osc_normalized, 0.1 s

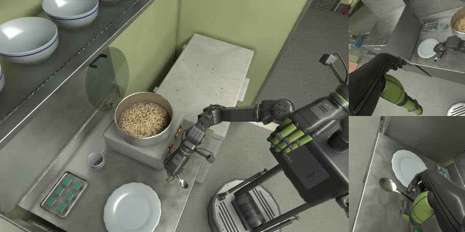R 548 -183 112, 2 2 -100, 92 39 3, 7, tips 18 31 107, 18 61 108, 6 45 63, -10 42 56, -22 42 51. L 293 -42 533, 0 0 -100, -100 0 0, 96, tips 15 12 123, 21 -106 124, 4 -106 125, -13 -107 122, -28 -104 102. Camera 733 126 1030, -26 -53 -80, -93 37 6

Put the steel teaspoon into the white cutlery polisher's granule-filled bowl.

[0.005, -0.046, 0.140, -0.004, 0.004, -0.049, 1.00, 0.000, 0.000, 0.000, 0.000, 0.000, 0.000, 0.000, 0.000, 0.000, 0.000, 0.000, 0.000, 0.000, 0.000, 0.000, 0.000, 0.000, 0.000, 0.000, 0.000, 0.000, -1.00, 0.000, 0.000, 0.000, 0.000, 0.000, 0.000, 0.000, 0.000, 0.000, 0.000, 0.000, 0.000, 0.000, 0.000, 0.000]
